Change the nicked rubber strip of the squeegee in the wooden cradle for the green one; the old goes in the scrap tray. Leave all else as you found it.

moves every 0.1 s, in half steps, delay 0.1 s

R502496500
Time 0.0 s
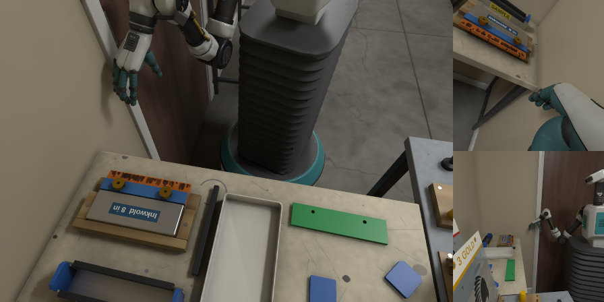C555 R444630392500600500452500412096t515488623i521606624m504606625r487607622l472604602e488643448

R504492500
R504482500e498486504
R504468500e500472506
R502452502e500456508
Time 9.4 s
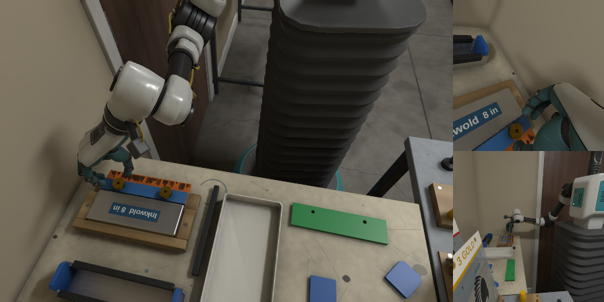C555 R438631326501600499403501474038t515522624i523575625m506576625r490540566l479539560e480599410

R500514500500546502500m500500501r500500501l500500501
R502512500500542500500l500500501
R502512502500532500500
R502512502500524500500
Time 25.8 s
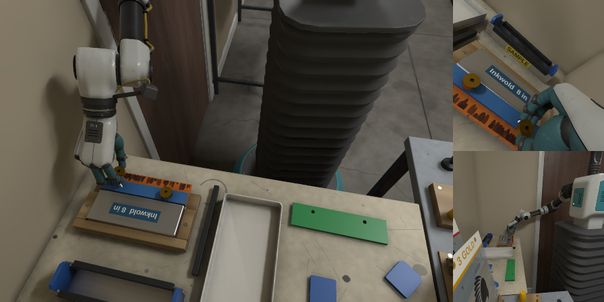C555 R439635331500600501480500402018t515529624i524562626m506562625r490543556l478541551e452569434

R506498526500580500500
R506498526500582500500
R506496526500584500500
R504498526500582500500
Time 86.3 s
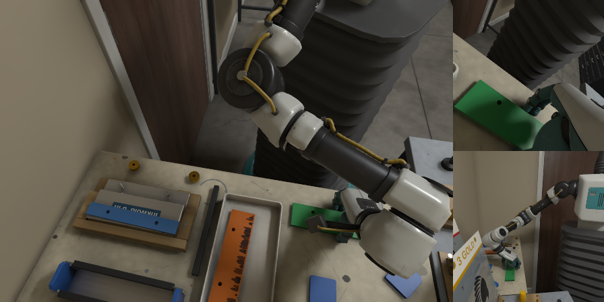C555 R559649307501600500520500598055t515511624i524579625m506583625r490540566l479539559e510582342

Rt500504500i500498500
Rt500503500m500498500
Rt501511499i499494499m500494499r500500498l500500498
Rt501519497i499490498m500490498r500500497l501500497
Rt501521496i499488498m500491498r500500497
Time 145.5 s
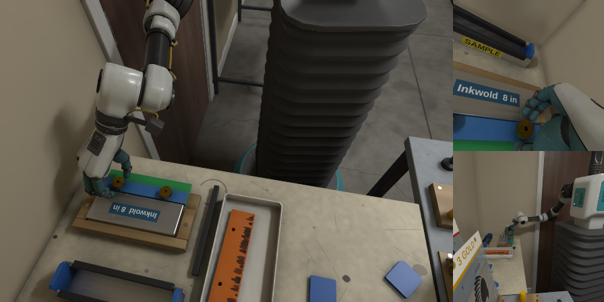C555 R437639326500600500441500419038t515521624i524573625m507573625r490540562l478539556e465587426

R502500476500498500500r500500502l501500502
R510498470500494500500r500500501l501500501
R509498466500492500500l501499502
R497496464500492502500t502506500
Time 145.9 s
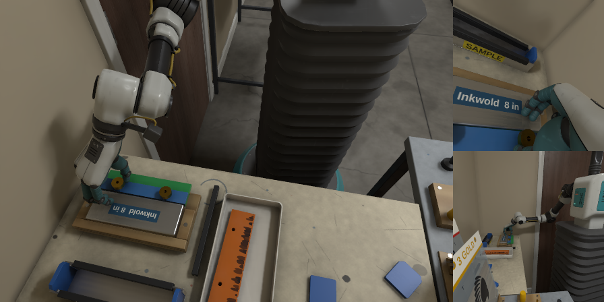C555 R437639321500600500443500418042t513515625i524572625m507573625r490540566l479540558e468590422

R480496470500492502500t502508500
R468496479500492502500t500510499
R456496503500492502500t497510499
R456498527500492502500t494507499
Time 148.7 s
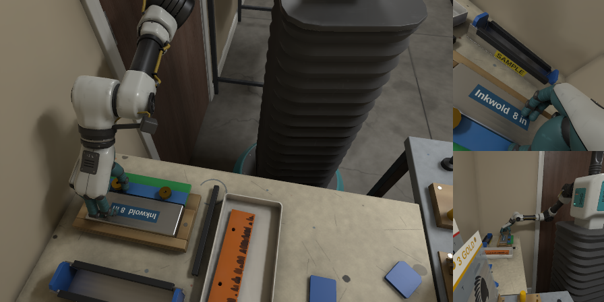C555 R438639316500600500477500403041t523517625i524572625m507573625r490540566l479539560e465587417

R463498537500492502500t492506499
R493502556500492500500t491499500
R523500546500492500500t493494501
R542498523500492500500t496491502
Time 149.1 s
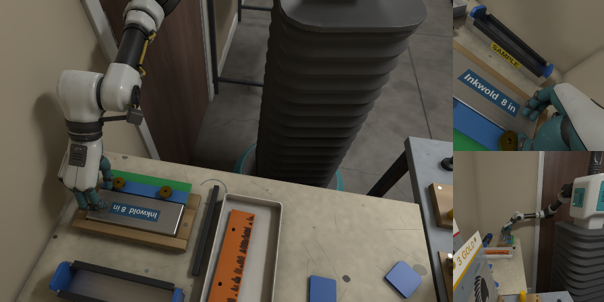C555 R432639322500600500482500402027t514531622i524572625m507573625r490540566l479539560e459581421

R546496499500492500500t499490502
R542498485500492500500t503492502
R528498470500492500500t507497501
R515496462500492500500t509502500
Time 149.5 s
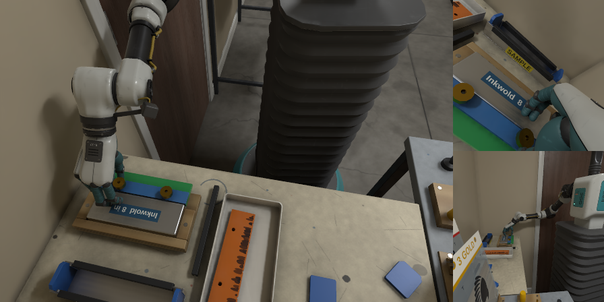C555 R440639322499600500487500401044t507514625i524572625m507573625r490540566l479539560e459581425

R497496460500492500500t508506500
R481496466498492500500t505511499
R460496479498492500500t500513499
R448496501500492502500t497512499
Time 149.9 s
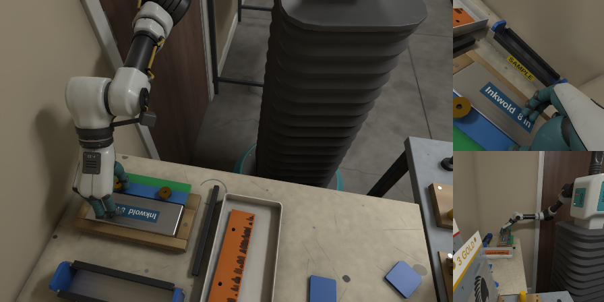C555 R439639316500600500492500400042t523516625i524572625m507573625r490540566l479539560e463585417

R457498531500492502500t492507499
R483500552500492502500t490499500
R517500548500492500500t492494501
R540498531500492500500t496491502
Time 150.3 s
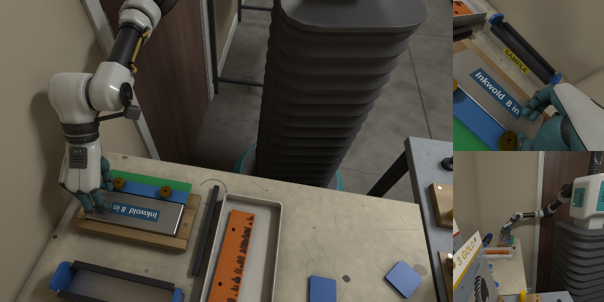C555 R433639321499600500497500400027t515531622i524572625m507573625r490540566l479539560e459580420

R548498509500492500500t499490502
R544496491500492500500t504492501
R532496475500492500500t508497501
R519496464500492500500t509502500
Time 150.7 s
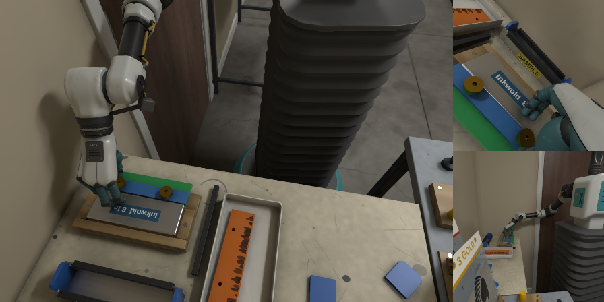C555 R440639323499600500503500400043t508514624i524572625m507573625r490540566l479539560e458579424

R503498458500492500500t507506500
R487498460500492500500t504510499
R460496469500492500500t500512499
R444496491500492500500t495510499
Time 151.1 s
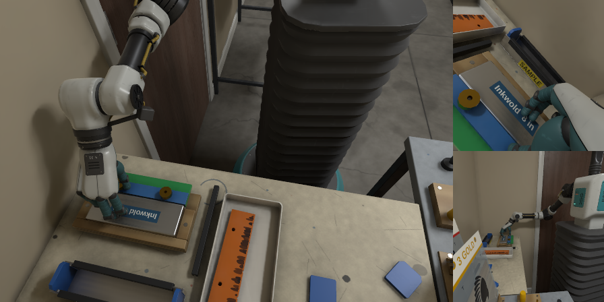C555 R441639316500600500508500400041t522517624i524572625m507573625r490540566l479539560e462584416

R450498527500492500500t492505500
R473498556500492502500t492499500
R513496552500492502500t496497500
R543496533500492500500t498496500
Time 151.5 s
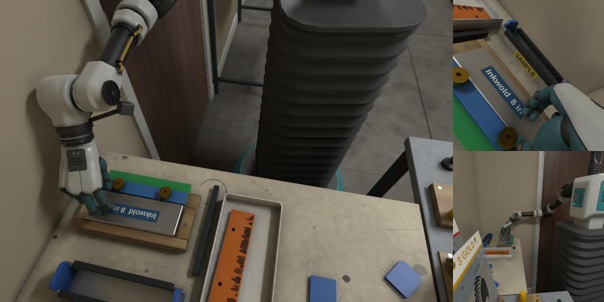C555 R433639321499600500513500401032t515526624i524572625m507573625r490540566l479539560e458579417

R552496509500492500500t501496501
R544496493500492500500t503498501
R534496479500492500500t505500501
R523496468500492498500t505504500
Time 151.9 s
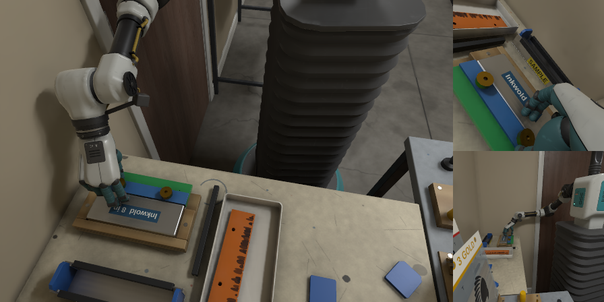C555 R441639323499600500519500402042t512516625i524572625m507573625r490540566l479539560e457577422

R509496460500492500500t504506500
R493496458500492500500t502509499
R469496463498492500500t498512499
R448496479498492500500t494512498
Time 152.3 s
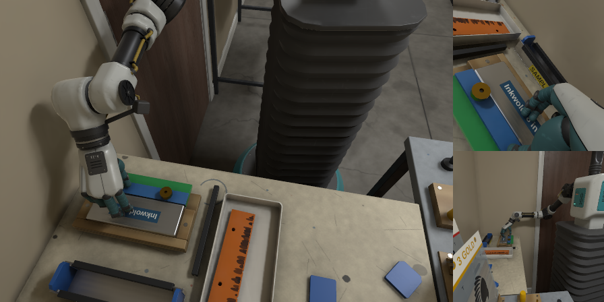C555 R442639317500600500524500403041t523517625i524572625m507573625r490540566l479539560e461582415

R444498517500492502500t491507499
R461500551500492502500t491501499
R499496564500492502500t496496500
R529496558500492500500t499495501
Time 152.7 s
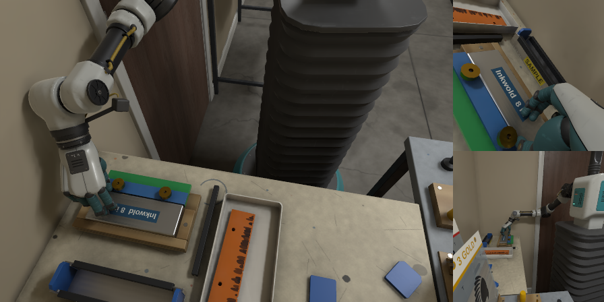C555 R434639320499600500529500404031t514527623i524573625m507573625r490540566l479539560e458578414

R531496535t501495501i499500500
hold
Rt501498500
R500498498
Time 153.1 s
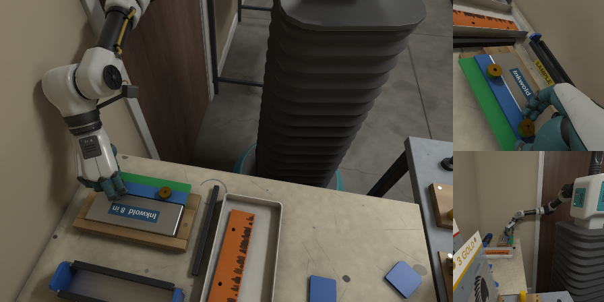C555 R438639327499600500532500405036t514522624i523573625m507573625r490540566l479539560e454572423

Rt501501500i500499500m500498500
R500496500t500505500i501495500m500495500
R500496498500502500500m500495500
R500496496t500504500i500495500m500495500
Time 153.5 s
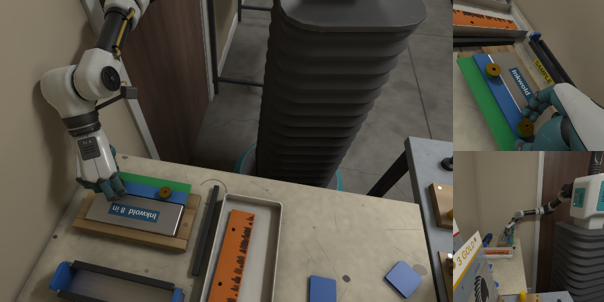C555 R437639326500600500531500405031t515524624i524570625m507570626r490540566l479539560e454572422

R500496498500502500500t500503500i500495500m500494500
R500496498500504500500t500503500i500495500m500494500
Rt500503500i500495500m500494500
Rt500504500i500499500m500494500
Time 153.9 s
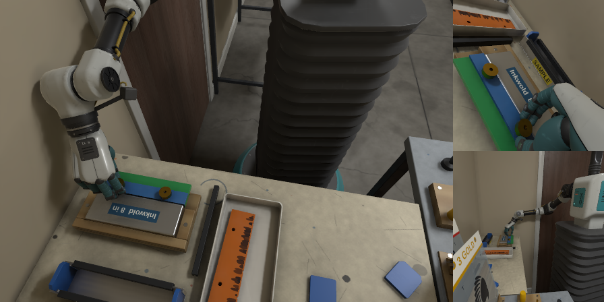C555 R437639326500600500529500404022t515527624i524564626m507563626r490540566l479539560e454573422

R504498502500502502500t500499500m500497500
R502498502500514502500t501511497i499493498m499495497r500500499l500500499
R502498502500532500500t502520493i498488496m499491495r500500497l500500497
R502498502500548500500t503527490i498485495m499488493
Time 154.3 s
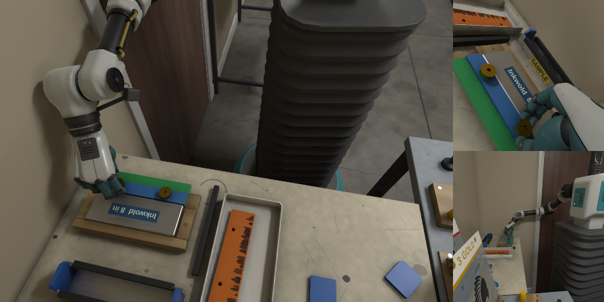C555 R437639326499600500523500403018t515529624i524563626m506561625r490540565l479539559e454573423

R504496502500560500500t503523492i498487496m499489495r500500497l501500497
R504496502500568500500t506524491i497487495m499488494r500500497l501501497
R502496500500576500500t508525491m499486494r500500497
R502496500498582500500i497487495r500500497l500500498
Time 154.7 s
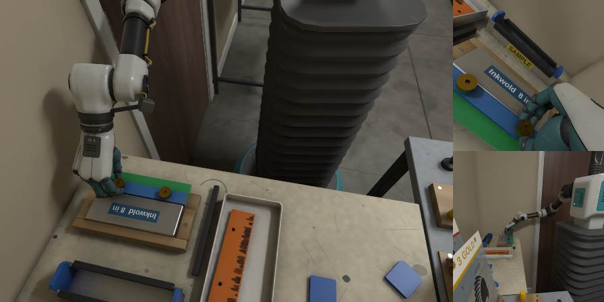C555 R437639326500600501483501402016t510530623i524561625m506561625r490540561l479540555e456576427

R502496500498582502500t510526491r500500497l500500498
R502496500500570502500t512526491l500500498
R502494500500546500500
R502494498500522500500t514525490i496487495r499501498l500501499
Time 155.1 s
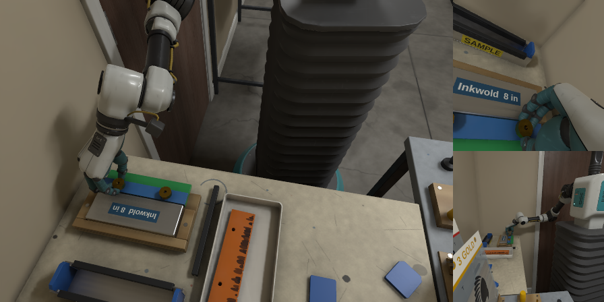C555 R437639326500600500438500422014t508531623i525561625m505559625r491540558l479540552e465588426

hold
Rt516525490i496486495r500501499l500501499
hold
Rt510516496i498491497m500493497
R502496498500500500500t502503500i500498500m500499500
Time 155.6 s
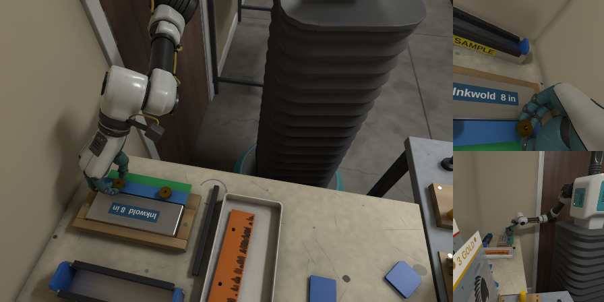C555 R437639326500600500434500425014t508531623i525561625m505559625r490541557l478541551e467590425

R502496498500498500500t500498500i500502500m500502500l500500501
R502496498t500497500i500504500m500504500
R502496498500498500500t502493500i500508500m500510500r499499502
R504496498500498500500t506490501i499511500m501513500r500498503l500499502
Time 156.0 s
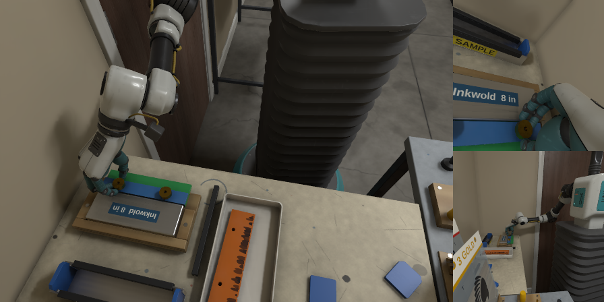C555 R437639326500600500435500424021t507527623i525564625m505562625r490541557l478541552e467589425

R502498500500490502500t508491501i499507500m501509500r500499505l501497503
R502498502502472502500t506497501l501499505
R502498502502452500500r500500503
R502498502500432500500t501502500r500500502l500500503
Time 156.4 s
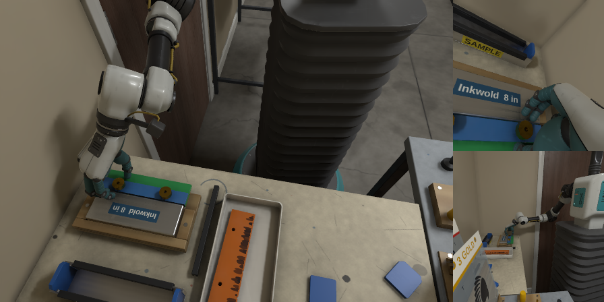C555 R437639326499600500445500417039t515519624i524573625m506573625r490539562l479539556e466588426

R500496500500422500500r500500502l500500502
R500496500500422500500r500500502l500500502
R502496500500426500500
R502496500500432500500r500501501
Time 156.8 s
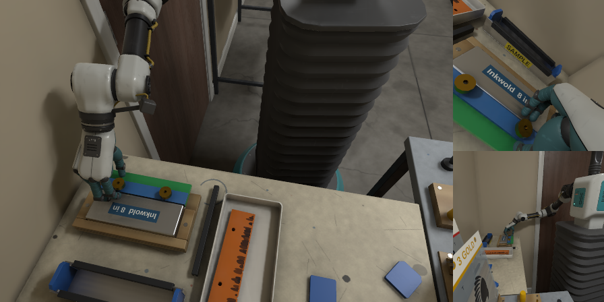C555 R437639326499600500492500400038t515520624i524573625m506573625r490539565l479539559e457577427

R502496500500436500500r500501501
R504496498500450498500
R504496498500472498500
R504496500
